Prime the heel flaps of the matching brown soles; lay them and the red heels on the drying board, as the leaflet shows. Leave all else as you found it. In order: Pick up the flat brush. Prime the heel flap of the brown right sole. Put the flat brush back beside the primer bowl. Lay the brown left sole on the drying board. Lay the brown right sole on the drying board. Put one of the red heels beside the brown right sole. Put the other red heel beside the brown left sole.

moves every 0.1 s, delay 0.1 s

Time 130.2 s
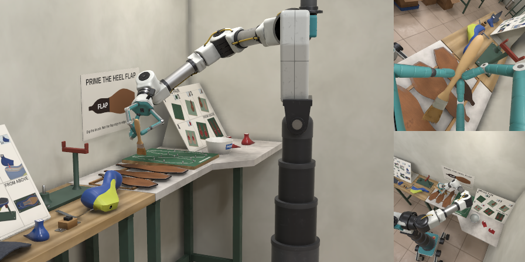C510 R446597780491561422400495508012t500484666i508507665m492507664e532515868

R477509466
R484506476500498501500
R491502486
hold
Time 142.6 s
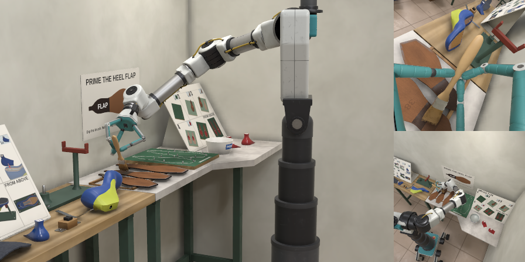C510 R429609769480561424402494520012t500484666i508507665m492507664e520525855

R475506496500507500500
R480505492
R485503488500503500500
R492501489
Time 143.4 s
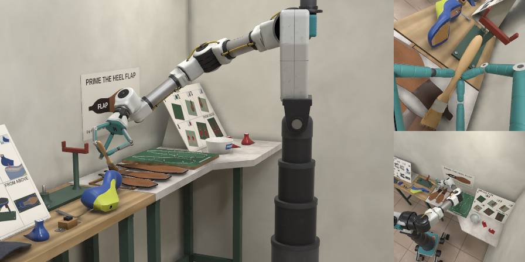C510 R419612768475562426404494528012t500484666i508507665m492507664e515528847

R519498538
R509492515
R496488486
R485493462
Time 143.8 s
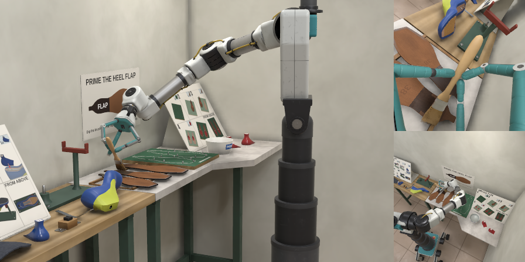C510 R424611778474561425404494528012t500484666i508507665m492507664e521526855

R482504456
R487508468
R494505483
hold
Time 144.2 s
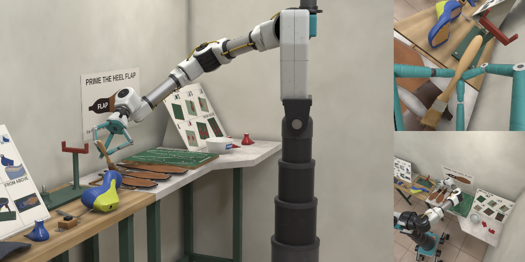C510 R418611766475562425404494527012t500484666i508507665m492507664e515528847

hold
hold
hold
R507499514500500501500
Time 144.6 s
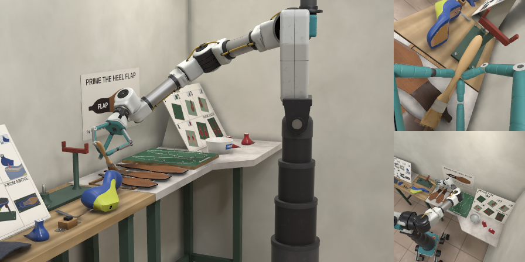C510 R418612765475562425404494528012t500484666i508507665m492507664e514528847

R514499529
R519499542
R519498539
R508492514
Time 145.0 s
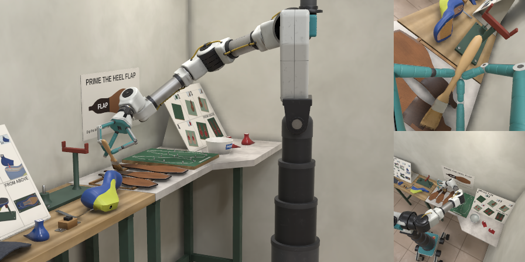C510 R422612775474561426404493528012t500484666i508507665m492507664e518527852

R495488485
R485493462
R483504457
R488508468
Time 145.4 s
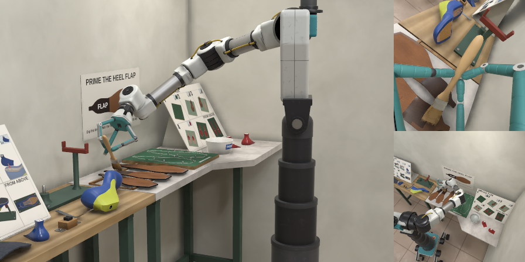C510 R421610771474561425404493527012t500484666i508507665m492507664e518526853

R495505486
R505501510
R514499528
R519499540
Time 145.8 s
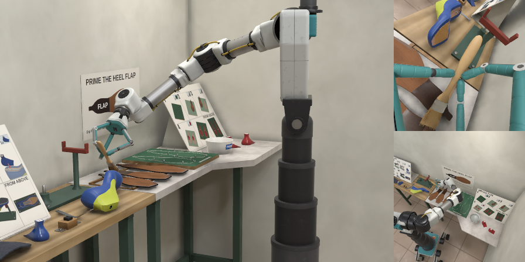C510 R419612768474562426404493528012t500484666i508507665m492507664e515528848

R519498539
R508492514
R495488485
R485493462
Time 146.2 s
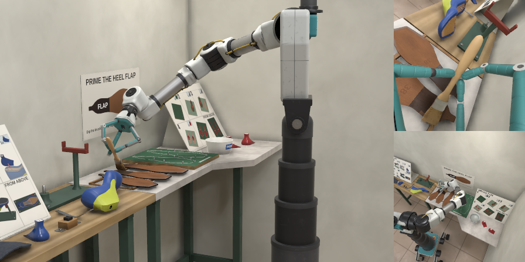C510 R424611778474561425404493528012t500484666i508507665m492507664e521527856

R482504457
R488508468
R495505485
R506501510
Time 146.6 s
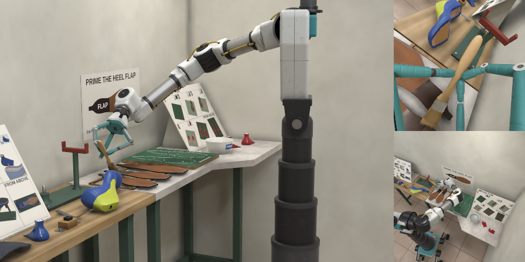C510 R418611766475561425404493527012t500484666i508507665m492507664e515528848

R514499528
R519499541
R519498539
R508492515
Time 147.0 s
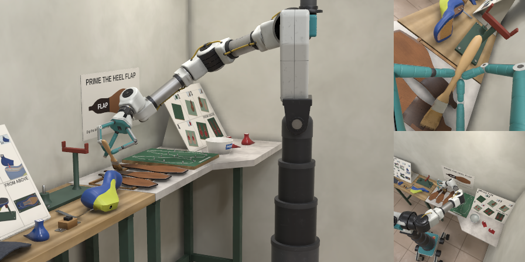C510 R422612775474561426404493528012t500484666i508507665m492507664e519528852

R495487485
R484493462
R482504456
R488509468
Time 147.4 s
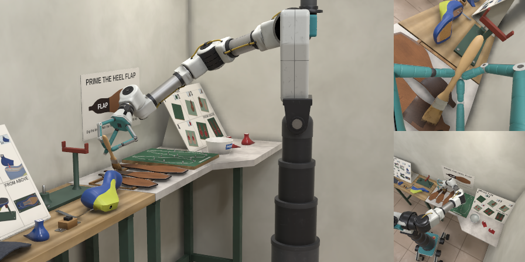C510 R421609771474561425404493528012t500484666i508507665m492507664e519526853

R495505485
R506501510
R514499528
R519499540
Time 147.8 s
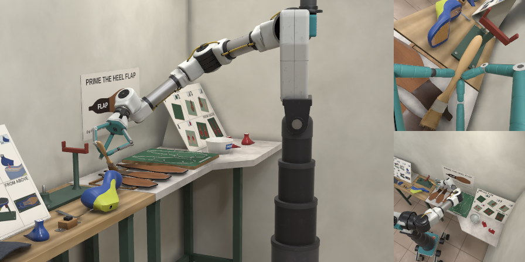C510 R419612767474562426404493528012t500484666i508507665m492507664e515528847

R519497539
R508492515
R495487486
R485493462
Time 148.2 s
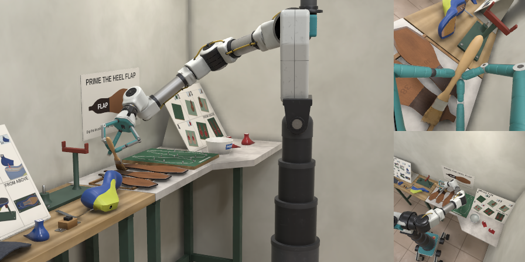C510 R424611778474561425404493528012t500484666i508507665m492507664e521527856

R482504456
R488509468
R495505486
R505501510
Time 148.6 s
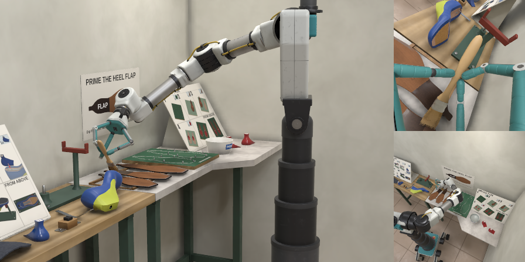C510 R419612766475561425404493527012t500484666i508507665m492507664e515528848

R514499528
R519499540
R519498539
R508492514
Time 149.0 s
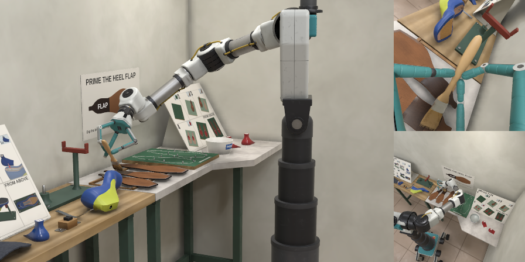C510 R422612775474561426404493528012t500484666i508507665m492507664e519528852

R495487485
R485493462
R482504457
R488509468
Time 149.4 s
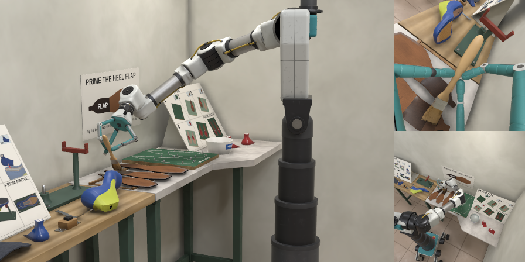C510 R421609771474561425404493528012t500484666i508507665m492507664e519526853

R494505483
hold
hold
hold
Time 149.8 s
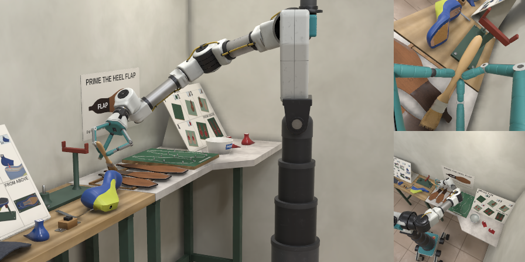C510 R418612765474561425404493528012t500484666i508507665m492507664e515529847

hold
R507499514
R514499528
R520499541
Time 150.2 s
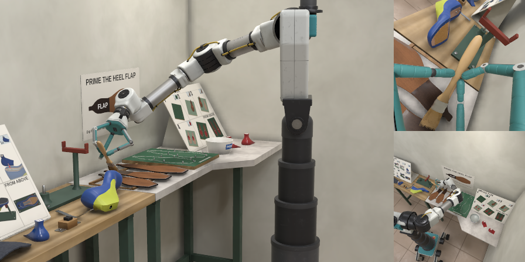C510 R419612767474562426404493528012t500484666i508507665m492507664e515528847

R519497538
R505492513
R489487485499501500500
R480490474500502500500
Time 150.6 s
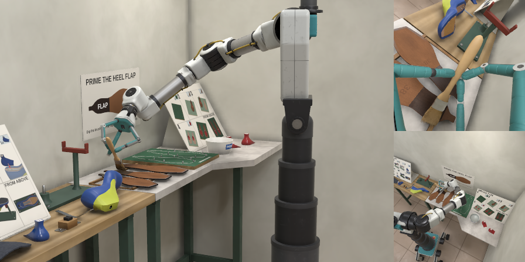C510 R423611778474561425404493528012t500484666i508507665m492507664e521527855

R479498480500503500500
R481504491501504500500
R483506494
R486505492500503501500
